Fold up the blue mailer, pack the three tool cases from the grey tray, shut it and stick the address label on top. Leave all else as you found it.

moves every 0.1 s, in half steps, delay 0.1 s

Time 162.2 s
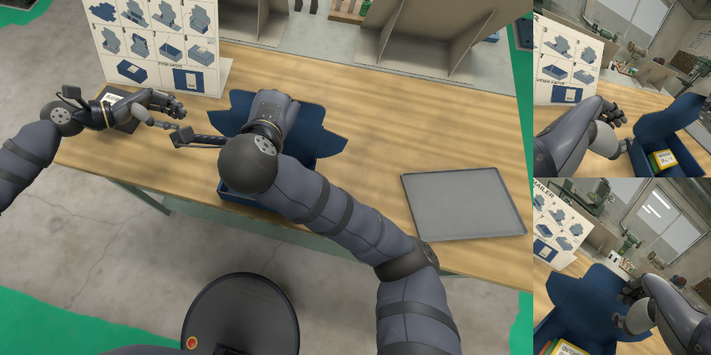C567 R501601325507594534521465591023t515528624i521566625m504567625r488568622l473570609e556607258 L445623342586547479476500403026t515474624i521433625m504433625r487432621l473430609e359605259

R523446562514490498500e519468513
R516472543509494500500
R505490515
R500498500
hold
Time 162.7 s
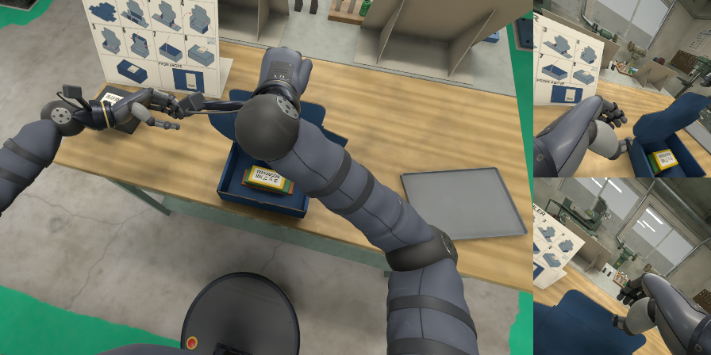C567 R504591336507590543516456588026t515527625i521567625m504568626r488568622l473570609e559600261 L445623342586547479476500403026t515474624i521433625m504433625r487432621l473430609e359605259

hold
hold
R502522499496500500500
R502542499492500502500
R501548502492500502500
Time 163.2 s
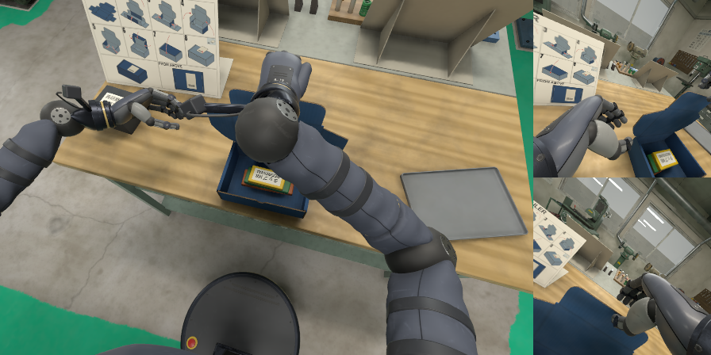C567 R504594335507591542516458589026t515527625i521567625m504568626r488568622l473570609e559601261 L445623342586547479476500403026t515474624i521433625m504433625r487432621l473430609e359605259

R501544502492500502500
R502528499
hold
R500500500
Rt500505500i500497500m500495500r500495500l500496500
Rt500506500i500496500m500494500r500494500l500495500
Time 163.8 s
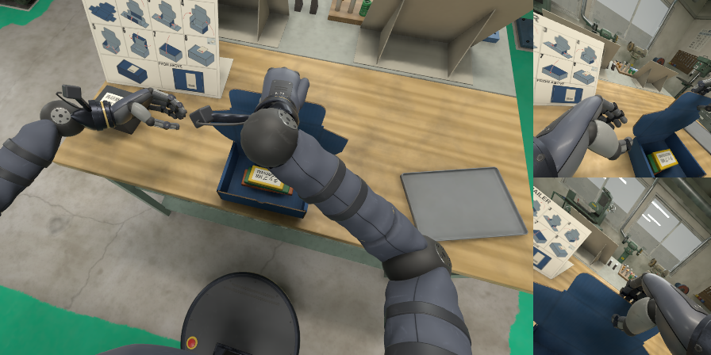C567 R505602335506593538517462591026t515527625i521567625m504568626r488568622l473570609e559605258 L445623342586547479476500403026t515474624i521433625m504433625r487432621l473430609e359605259

Ri500496500m500494500r500494500l500495500
Rt500505500i500496500m500494500r500494500l500495500
Rt500505500i500496500m500494500r500494500l500495500
Rt500505500i500496500m500494500r500494500l500495500
Rt500505499i500495500m500494499r500494500l500495500
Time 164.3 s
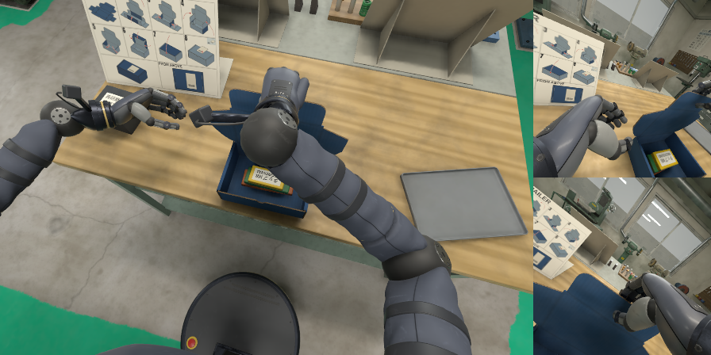C567 R504602335506593538517462591009t515535625i521561625m504558626r488558622l473562609e559605258 L445623342586547479476500403026t515474624i521433625m504433625r487432621l473430609e359605259

Rt500505499i500495500m500494499r500494500l500495500
Rt500505500i500495500l500495500
Rt500499500i500495500m500500499r500499499l500495500
Ri500495500m500501500l500501500
Rt500508497i500498499m500498499r500498499l500499500
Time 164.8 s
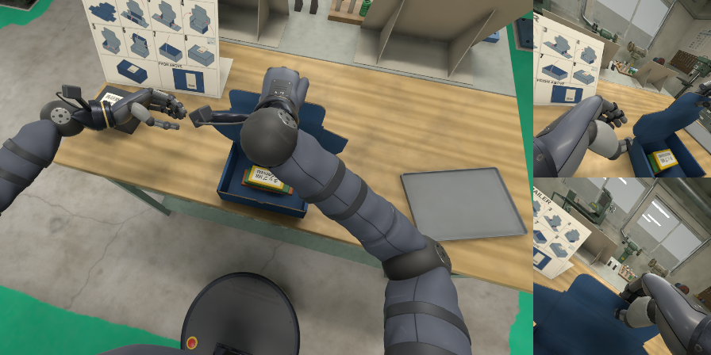C567 R504601335506592538516462591002t515537625i521555626m504553625r487553622l472556610e559605258 L445623342586547479476500403026t515474624i521433625m504433625r487432621l473430609e359605259

Rt502520493i499493496m500494498r500498499l500498499
Rt503530488i499488494m501492497r501497499l500498499
Rt504531486i499486493m501491496r501495498l501497499
hold
Rm500491495l501498499
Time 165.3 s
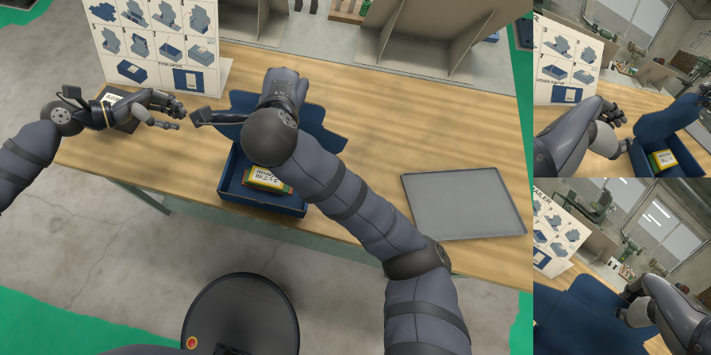C567 R505602335506593537516462591000t516540624i523553625m505552625r488553622l472556609e559605258 L445623342586547479476500403026t515474624i521433625m504433625r487432621l473430609e359605259

Rt503529486l501498499
hold
R499500498502502499500
R497500488512502497500
R496502478524500495500
R494504474531500496500
